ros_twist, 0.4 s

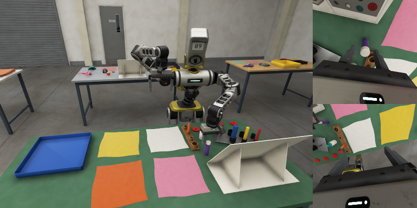R 389 -299 379, 0 0 -100, 0 -100 0, 110. L 546 -30 96, 0 0 -100, 3 -100 0, 53. Base. Camera 1303 -429 738, -89 10 -44, 11 99 1

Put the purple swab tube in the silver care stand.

right_twist: {linear: {x: 0.000, y: 0.000, z: 0.000}, angular: {x: 0.00, y: 0.00, z: 0.00}}
right_gripper: {position: 0.110}
left_twist: {linear: {x: 0.000, y: 0.000, z: -0.073}, angular: {x: 0.00, y: 0.00, z: 0.00}}
left_gripper: {position: 0.053}
cmd_vel: {linear: {x: 0.000, y: 0.000}, angular: {z: 0.000}}
